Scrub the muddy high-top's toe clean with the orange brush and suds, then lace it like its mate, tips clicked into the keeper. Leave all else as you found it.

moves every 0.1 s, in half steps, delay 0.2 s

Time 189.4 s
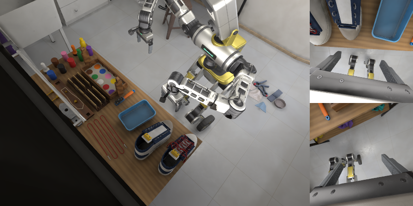C561 R497728478500600500440500580110e521668546 L535736381500600500440500580110e600690351

hold
R500494500 L500496500
R500482500e500482500 L500482500e500482500
R500466500e500464500 L500464500e500464500
R500454500e500454500 L500452500e500454500
R500448500e502454499 L500448500e498452501
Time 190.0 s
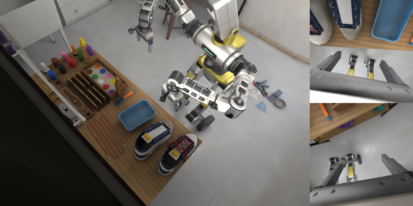C561 R497725478500600500440500580110e521667546 L535733380500600500440500580110e600689351

R500450500e502456499 L500452500e498454501
R500456500e500458500 L500456500e500458500
R500460500e500458500 L500460500e500460500
R500464500e498460501 L500466500e500462500
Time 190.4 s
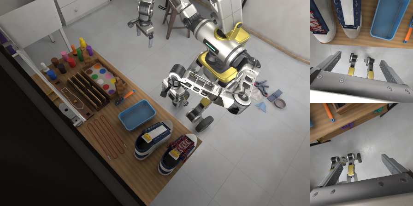C561 R497715478500600500440500580110e522657546 L535722380500600500440500580110e600679352

R500476500e498468501 L500478500e499468498
hold
L500500500
hold
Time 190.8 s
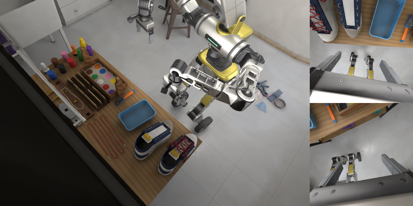C561 R497708478500600500440500580110e521648546 L535715380500600500440500580110e600671351

hold
hold
B500500502
B500500508
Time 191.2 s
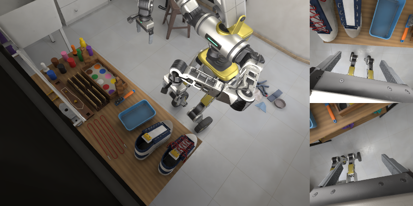C561 R497708478500600500440500580110e521648546 L535716381500600500440500580110e600670351

B500500517
B500500528
B500500539
R499500498 L501500497 B500500548
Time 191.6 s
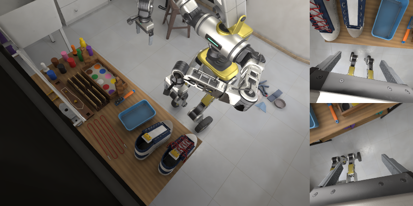C561 R497708474500600500438500578110e519648544 L538716378500600500438500578110e603670351

B500500556
R501500497 L502500499 B500500563
B500500569
B500500574
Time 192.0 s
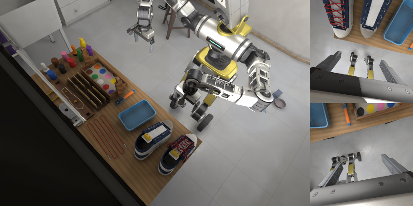C561 R497708456500600500426500568110e510648530 L552716367500600500426500568110e619670351

B500500577
B500500579
B500500579
B500500579
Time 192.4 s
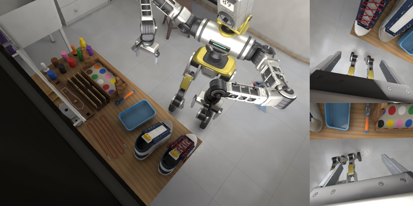C561 R503708430500600500413500550110e498648505 L576716356500600500413500549110e645670355

B500500576
B500500572
B500500567
B500500561
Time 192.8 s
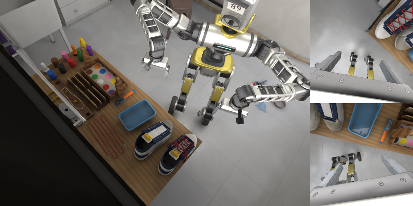C561 R516708403500600500403500525110e492648471 L606716350500600500403500525110e676670369

B500500554
B500500545
B500500535
R498500501 B500500525
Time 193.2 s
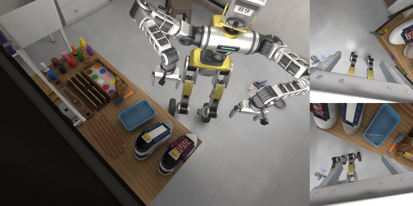C561 R527708389500600500401500510110e493648454 L624716351500600500401500510110e688670378

L498500501 B500500515
R499500503 B502500506
L497500499 B511500500
B525500499
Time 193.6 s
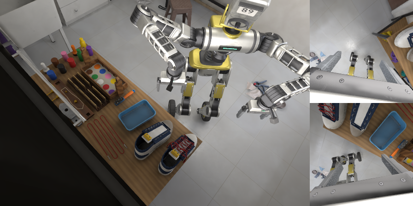C561 R532708383500600500400500504110e494648445 L632716352500600500400500503110e695670385

B540500500
B551500500
B556500500
L500500500 B557500500
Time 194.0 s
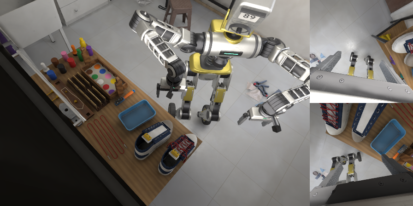C561 R531708371500600500400500504110e493648435 L631716339500600500400500504110e695670375

B552500500
B543500500
B530500500
B514500499
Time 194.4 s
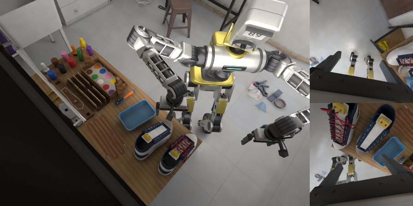C561 R530708347500600500400500504110e492648411 L630716315500600500400500504110e694670351

B503500495
R499498504 B498500486
B499500473
L497500499 B500500460
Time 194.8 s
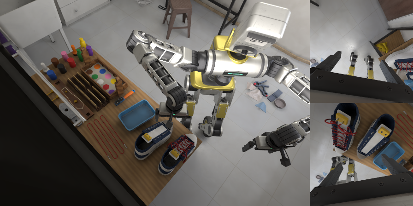C561 R529708343500600500400500505110e492648403 L629716310500600500400500505110e693670342

R498500501 B500500448
L498500501 B500500439
R499500503 L498500501 B501500432
B501500428
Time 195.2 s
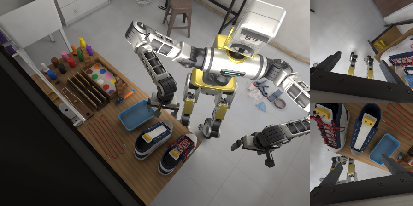C561 R519708354500600500402500518110e490648418 L613716309500600500402500518110e683670334

B500500425
B500500425
B500500427
R500500500 L500500500 B500500432
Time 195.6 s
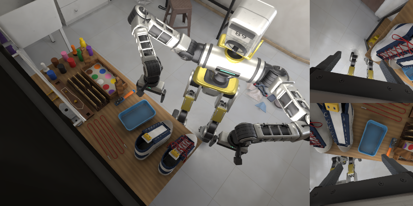C561 R506708376500600500408500539110e491649444 L587716311500600500408500539110e661670320

B500500439
B500500448
B500500458
R499500498 B500500470
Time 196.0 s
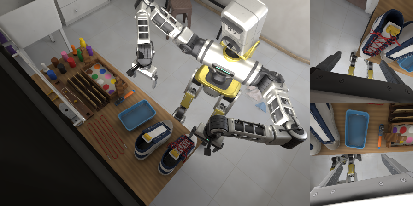C561 R498708399500600500417500556110e498649468 L565716318500600500417500556110e639670312

L502500499 B500500484
R501500496 L503500497
hold
hold
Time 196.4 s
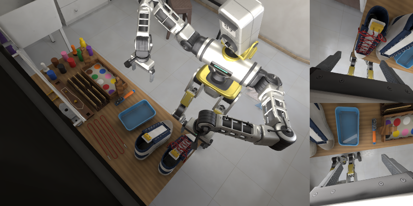C561 R496708407500600500422500563110e503649479 L557716322500600500422500563110e628670310

hold
hold
R502500499
R505500496497504497500
R510500491492508494500e502500506
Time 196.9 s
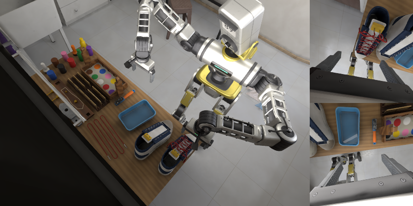C561 R496708406500600500422500563110e502648478 L558716321500600500422500562110e628670310

R516498484487514492500e505498509
R523496480484518489500e508498510
R527496474482522483500e506502513
R530492469478528478500e507502515
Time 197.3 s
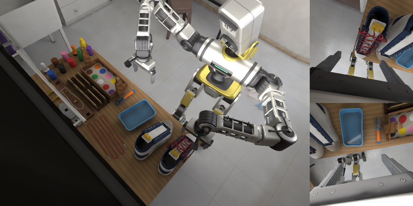C561 R499708404505600493427508568110e503648479 L558716322500600500422500562110e628670310

R534486461473534475500e511502520
R536478456470540472500e511502522
R535470453470544466500e512504523
R534460449467548458500e513506525
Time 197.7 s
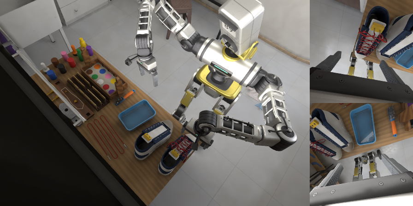C561 R507705395519593469452536580110e505648484 L558716321500600500422500562110e628670310

R529452446465554453500e513508527
R520440447463558447500e514510529
R508430449463562440500e514512529
R494422451463564432500e514516529
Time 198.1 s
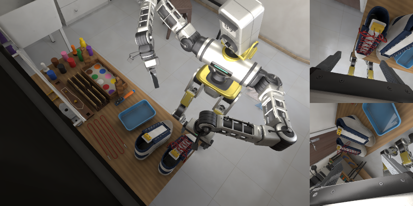C561 R513696385529576442495562579110e508649488 L558715321500600500422500562110e628670310

R480418458463566426500e514518529
R462416468463568420500e514520531
R443418481463568413500e514520529
R429426496461568408500
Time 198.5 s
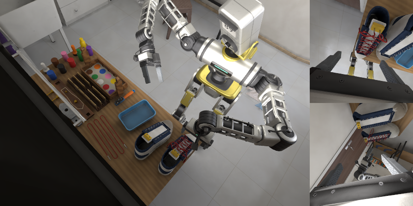C561 R511679376523541412562563546110e511652494 L558716321500600500422500562110e628670310

R415438511462568403500
R404458528461568401500
R398480542460566399500
R401506556460566397500
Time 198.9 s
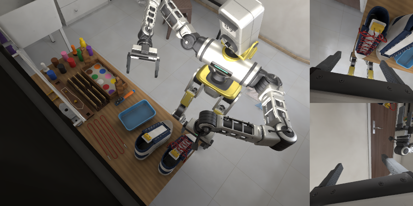C561 R494665376490508401599507491110e514657500 L558716322500600500422500562110e628670310

R408532566462566397500
R419556573464566398500e506528517
R433578579465564400500e504532513
R451594582465566402500e499536511
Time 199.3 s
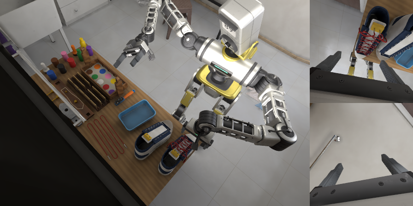C561 R474668389447506415560432458110e516663505 L558716322500600500422500562110e628670310

R469604578465568400500e491538505
R486606566463566401500e484538497
R498600551464564404500e476542491
R508588537467562412500e471538482
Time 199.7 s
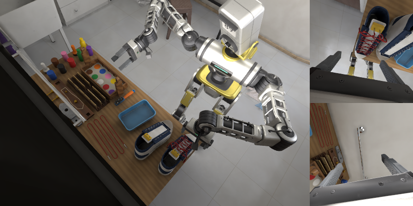C561 R464688405427537442475407472110e516671508 L558715322500600500422500562110e628670310

R520576523472558421500e469530477
R528564516479556429500e467530475
R535554511485552435500e468524473
R539544508489546442500e472516473
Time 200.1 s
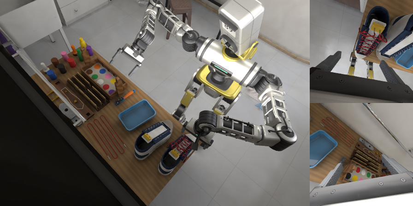C561 R467707412440570461421441516110e511678505 L558716321500600500422500562110e628671310

R543538509495542447500e475516475
R542528507499538454500
R540520508504534461500
R536514507506530466500
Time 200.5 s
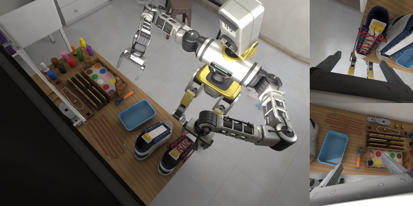C561 R476716415463589473415479548110e505683500 L558716322500600500422500562110e628670310

R532510508505526471500
R528506508505520477500
R523502505507516483500
R516502503506512487500
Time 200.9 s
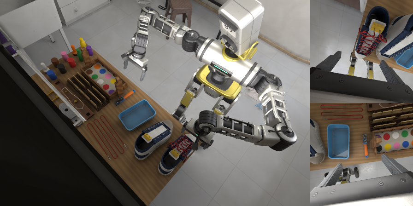C561 R484719416480596483424496565110e501684495 L558716321500600500422500562110e628670310

R509500503504508492500
R505500503503504495500
hold
hold
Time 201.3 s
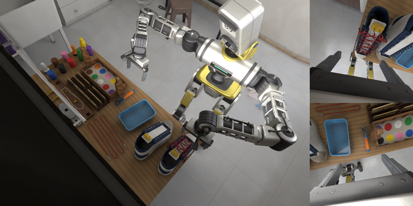C561 R487719417487598488430500571110e499684493 L558716322500600500422500562110e628670310

hold
R500500500500500500460 L475484527500504500460
R500500500500500500460 L448466553500508500460
R501502502498500501460 L437458565500508500461
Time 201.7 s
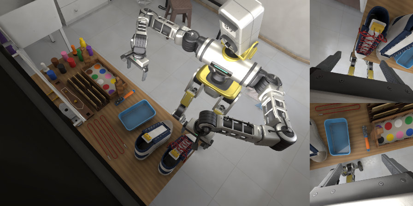C561 R487719417488599488430500571110e499685493 L557715322500600500422500563110e628670310

R500500500498500501466 L439460563500508500500
R500500500500500500500 L440462562500508500500
L444464559500508500500e438472548
R500500500 L464478537
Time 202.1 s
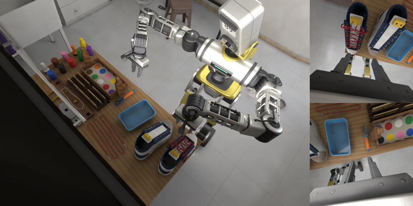C561 R487719417488598487430500571036e499684493 L544707335500600500426500567060e614666317

L487492513
hold
hold
R487540500489500512500 L472516490490502509495
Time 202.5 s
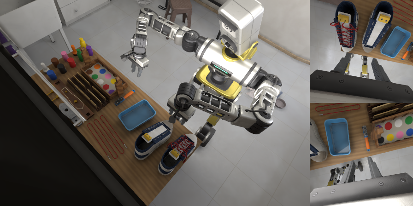C561 R487719417488598488430500571036e499685493 L538703342500600500428500569060e605662323

R475578500480500521500 L443532481481502519500
R470592504475500525500 L432536480478502522500
R471588501475500527500 L430534481478502522500
R471584501473500528500 L432534478476502523500
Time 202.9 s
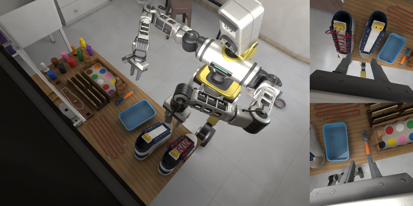C561 R483730417478595479430500571036e504683498 L530707339492599491429500570055e604664324

R473580501471498528500 L432534478478500522500
R477570501471498528500 L439530482480500521500
R481558500475500525500e508510510 L446526484481502519500
R484552501476500523500e504524507 L458522487486502515500
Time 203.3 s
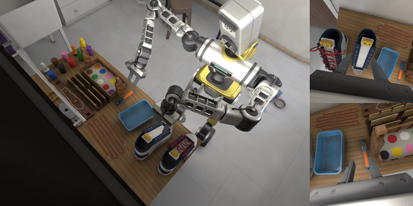C561 R477749417457580459430499571036e512679506 L514715335474593474429500571055e597668328

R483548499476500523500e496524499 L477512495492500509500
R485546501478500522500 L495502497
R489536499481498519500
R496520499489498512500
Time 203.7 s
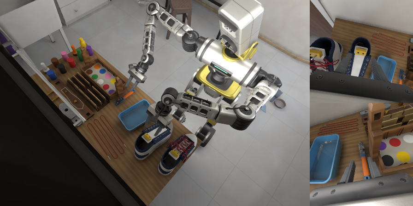C561 R473759417447566448430500571036e512683506 L508718333468589468430500571055e595670330

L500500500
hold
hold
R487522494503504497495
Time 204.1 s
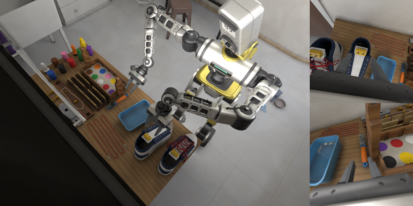C561 R472762417443558443429500571036e510686505 L508718333468589468430500571055e595669330

R475544489504506494500
R475548489504506494500
R485538492
R492532494
